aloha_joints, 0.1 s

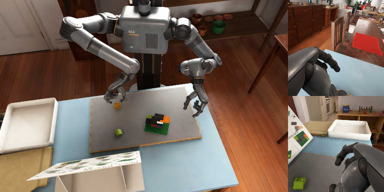R joints 112 50 -106 119 -113 93 3, 502 -108 119, 58 11 -80, 18 -98 0, 26, tips 18 17 108, 27 75 109, 6 44 75, -13 40 66. L joints 6 47 -3 137 22 -84 101, 553 282 178, 52 -45 -73, -63 -78 4, 26, tips 17 -17 123, 26 -76 125, 6 -44 75, -13 -40 67. Torso joints 560. Base. Camera 1116 147 1029, -59 -10 -80, -12 99 -3
[0.106, 0.826, -0.061, 2.394, 0.377, -1.475, 1.767, 0.27, 0.017, -0.017, 0.123, 0.026, -0.076, 0.125, 0.006, -0.044, 0.075, -0.013, -0.040, 0.067, 1.955, 0.868, -1.841, 2.075, -1.969, 1.626, 0.051, 0.27, 0.018, 0.017, 0.108, 0.027, 0.075, 0.109, 0.006, 0.044, 0.075, -0.013, 0.040, 0.066, 0.560, 0.000, 0.000, 0.000]

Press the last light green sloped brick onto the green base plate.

[0.245, 0.811, -0.223, 2.361, 0.334, -1.515, 1.845, 0.27, 0.017, -0.017, 0.123, 0.026, -0.076, 0.125, 0.006, -0.044, 0.074, -0.013, -0.040, 0.067, 1.993, 1.087, -1.905, 2.219, -2.069, 1.562, -0.025, 0.27, 0.018, 0.017, 0.108, 0.027, 0.075, 0.109, 0.006, 0.044, 0.075, -0.013, 0.040, 0.066, 0.560, 0.000, 0.000, 0.000]
